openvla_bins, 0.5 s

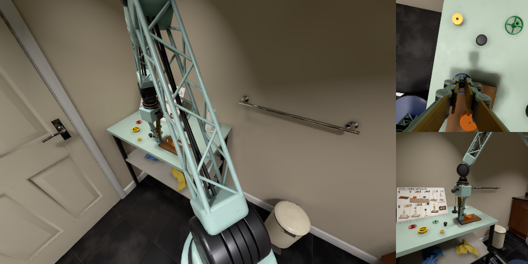R -265 32 1010, -1 76 64, 47 -57 68, 13. Camera 740, 0 -77 -63

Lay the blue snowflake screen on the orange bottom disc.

199 121 107 128 87 94 1
